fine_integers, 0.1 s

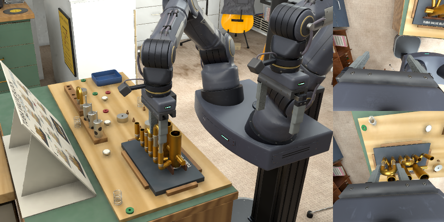R 478 177 1019, 0 0 -100, 0 -100 0, 45. L 266 377 1124, 0 0 -100, 0 -100 0, 110. Base. Camera 856 996 1583, -39 -79 -48, -90 44 1
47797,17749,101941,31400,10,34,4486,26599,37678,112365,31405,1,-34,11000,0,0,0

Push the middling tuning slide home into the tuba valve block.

47821,17788,101359,31408,23,24,3488,26593,37675,112370,31413,1,-17,11000,0,0,0
